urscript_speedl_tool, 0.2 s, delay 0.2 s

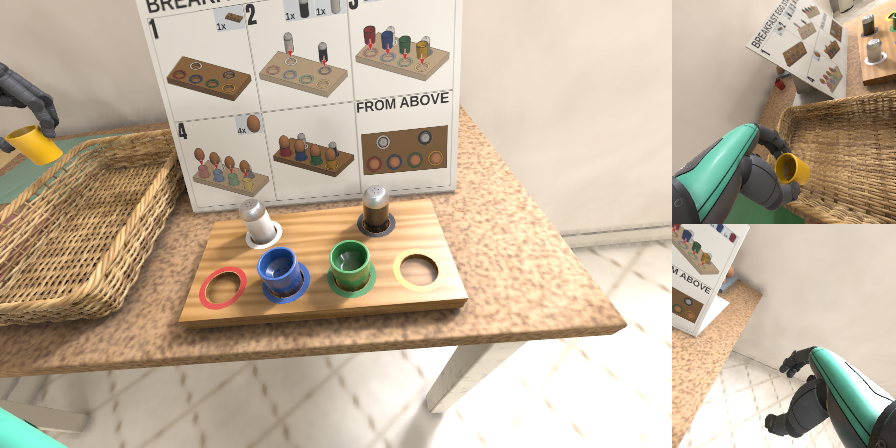R 344 113 197, 0 100 0, 18 0 98, 63, tips 15 8 125, 24 85 126, 7 85 125, -10 40 66, -21 39 60. L -477 153 366, 1 100 0, -76 1 -64, 36, tips 15 -18 124, 24 -69 125, 7 -69 125, -10 -43 56, -22 -42 51. Base. Head 19 28. Camera 1094, -9 74 67, 99 12 0

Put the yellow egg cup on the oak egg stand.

speedl(in_tool([0.000, 0.000, 0.000, 0.00, 0.00, 0.00]), a=5) # right
rq_move(88) # right
set_thumb([0.000, 0.000, 0.000]) # right
set_index([0.000, 0.000, 0.000]) # right
set_middle([0.000, 0.000, 0.000]) # right
set_ring([0.000, 0.000, 0.000]) # right
set_little([0.000, 0.000, 0.000]) # right
speedl(in_tool([0.170, -0.036, 0.003, 0.02, 0.01, 0.11]), a=5) # left
rq_move(197) # left
set_thumb([0.000, 0.000, 0.000]) # left
set_index([0.000, 0.000, 0.000]) # left
set_middle([0.000, 0.000, 0.000]) # left
set_ring([0.000, 0.000, 0.000]) # left
set_little([0.000, 0.000, 0.000]) # left
set_base([0.000, 0.000, 0.00])
set_head([0.00, 0.00])
